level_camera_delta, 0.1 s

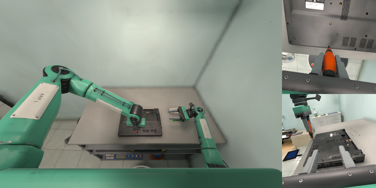R 227 637 391, -99 12 -1, -1 0 100, 50. L -31 636 277, -1 100 0, 100 1 -7, 26. Base. Head 0 46. Camera 755, 0 72 69, 100 0 0

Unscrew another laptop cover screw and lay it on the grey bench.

R500500501 L500505500500439499474 B500500500
